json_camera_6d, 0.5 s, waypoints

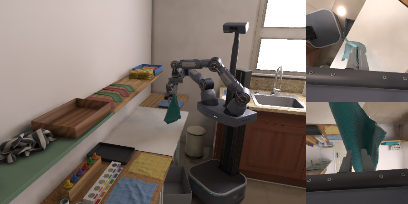R 165 17 2031, 3 73 -68, 100 0 4, 20. L 187 -82 1864, 2 99 16, -98 4 -17, 3. Base. Camera 1670, 1 -94 -33
{"right": {"position": [0.165, 0.017, 2.031], "rotation": [-0.030, 0.683, 0.730, 0.999, 0.001, 0.040], "gripper": 0.020}, "left": {"position": [0.187, -0.082, 1.864], "rotation": [0.174, 0.155, -0.972, -0.985, 0.043, -0.170], "gripper": 0.003}, "base": [0.000, 0.000, 0.000]}

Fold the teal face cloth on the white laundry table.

{"right": {"position": [0.165, 0.003, 2.056], "rotation": [-0.018, 0.690, 0.724, 1.000, 0.010, 0.016], "gripper": 0.030}, "left": {"position": [0.187, -0.082, 1.864], "rotation": [0.173, 0.155, -0.973, -0.985, 0.043, -0.168], "gripper": 0.000}, "base": [0.000, 0.000, 0.000]}
